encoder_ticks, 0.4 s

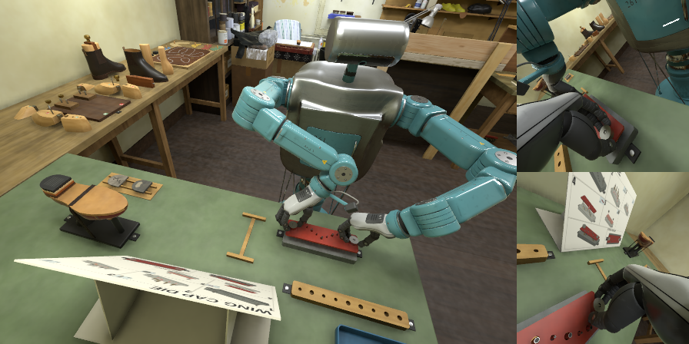R joints 115 7 -111 93 84 -102 148, 509 -82 913, -1 0 -100, 41 -91 0, 23, tips 15 26 125, 24 64 125, 6 65 125. L joints 99 35 -92 85 121 -68 -62, 510 98 913, 0 1 -100, 27 96 1, 22, tips 14 -29 124, 24 -65 125, 6 -67 125. Torso joints 234. Base. Camera 939 -107 1478, -73 -15 -66, -25 97 6
3355,2127,786,3104,3005,886,3729,23,15,26,125,24,64,125,6,65,125,3178,2441,1005,3014,3420,1275,1340,22,14,-29,124,24,-65,125,6,-67,125,234,0,0,2048

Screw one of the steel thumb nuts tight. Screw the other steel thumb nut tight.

3404,2256,749,3326,2797,1089,3427,28,15,25,124,24,68,125,6,68,125,3348,2526,778,3262,3162,1610,2011,27,13,-25,124,25,-69,125,6,-68,124,234,0,0,2048
